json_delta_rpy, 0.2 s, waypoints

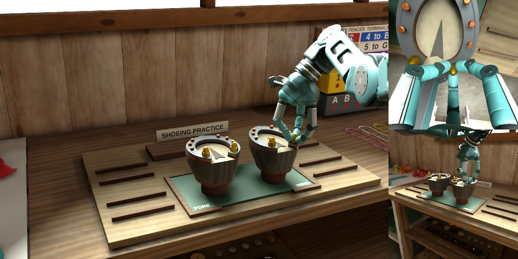R 645 -87 1028, 0 0 -100, -20 -98 0, 11, tips 0 -14 151, 11 7 151, -12 7 151. Base. Camera -151 411 1417, 89 -26 -38, -28 -96 0

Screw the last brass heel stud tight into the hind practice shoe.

{"arm": {"position": {"x": 0.0, "y": -0.1, "z": 0.8}, "rotation": {"roll": -0.4, "pitch": -0.3, "yaw": -22.0}, "grip": 0.13, "thumb": {"thumb_x": 0.0, "thumb_y": 24.1, "thumb_z": -14.9}, "index": {"index_x": -30.3, "index_y": -17.6, "index_z": -23.9}, "middle": {"middle_x": 30.5, "middle_y": -17.7, "middle_z": -23.9}}, "base": {"forward": 0.2, "left": 0.0, "turn_left": 0.0}}
